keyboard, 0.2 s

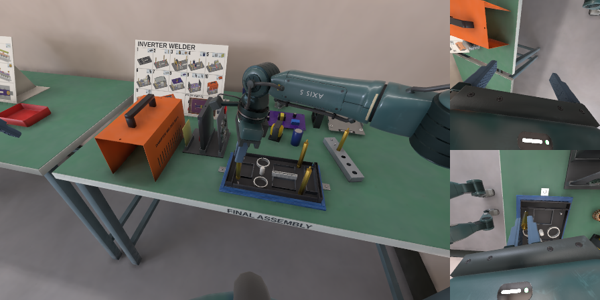R 38 374 413, -18 98 -1, -3 0 100, 11. L -377 230 234, 6 90 42, -26 42 -87, 110. Base. Head 6 41. Camera 1298, 0 65 76, 100 0 0

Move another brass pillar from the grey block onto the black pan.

R> d1 f7 s1 x11
